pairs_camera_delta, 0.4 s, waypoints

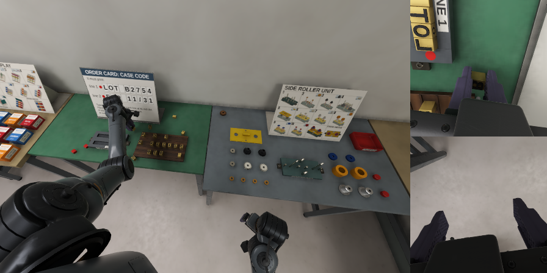R 202 384 638, 0 52 85, 74 57 -35, 94. L -451 -57 928, 0 52 86, 24 -83 50, 21. Base. Head 42 59. Camera 1666, 0 -52 -85

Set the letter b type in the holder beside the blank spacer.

R: position x=+0 y=+0 z=+0 | L: position x=-79 y=+18 z=-36 rotation rx=+4.3 ry=-1.8 rz=-4.3 grip=-21 | base forward=+0 left=+0 turn_left=+0.0 | head pan=-0.2 tilt=+0.0
